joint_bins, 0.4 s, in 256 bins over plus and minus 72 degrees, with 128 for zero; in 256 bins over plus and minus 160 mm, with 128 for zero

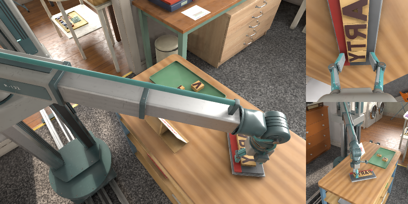R joints -42 80 218 231 0 -80 -95, 718 595 39, 0 0 -100, 69 73 0, 67. Torso joints 697. Camera 764 205 761, -53 31 -79, 60 80 -9

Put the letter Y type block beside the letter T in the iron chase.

128 134 125 125 128 122 128 255 128
